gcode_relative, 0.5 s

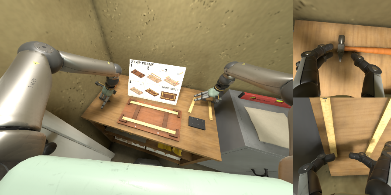R 619 -440 47, 0 -1 -100, 21 98 -1, 31, tips 0 -26 129, 23 102 129, 0 23 131, -23 102 129. L 595 368 63, 9 49 -87, 98 -20 -1, 46, tips 0 33 145, 23 -31 147, 0 -31 146, -23 -103 129. Base. Head 5 52. Camera 132 6 673, 61 5 -79, 8 -100 0

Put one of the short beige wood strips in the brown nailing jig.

T1 G91 G1 X-49.5 Y-17.6 Z-5.8 A0.1 B-0.1 C-0.8 S31.5
T2 G91 G1 X-0.2 Y-0.4 Z0.3 A0.0 B0.0 C0.0 S46.2
